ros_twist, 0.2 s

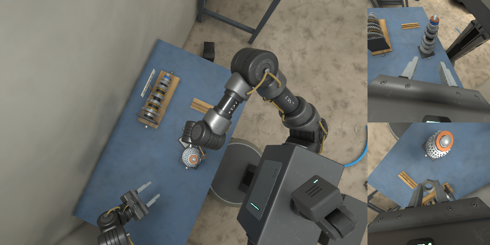R 455 -69 301, 0 0 -100, 44 90 0, 29. L 513 202 294, -38 -66 -64, -87 50 0, 52. Camera 467 -16 1231, 5 -10 -99, -91 -41 0

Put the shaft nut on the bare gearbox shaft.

right_twist: {linear: {x: -0.109, y: 0.194, z: 0.030}, angular: {x: 0.00, y: -0.01, z: 0.69}}
right_gripper: {position: 0.014}
left_twist: {linear: {x: 0.000, y: 0.000, z: 0.000}, angular: {x: 0.00, y: 0.00, z: 0.00}}
left_gripper: {position: 0.052}
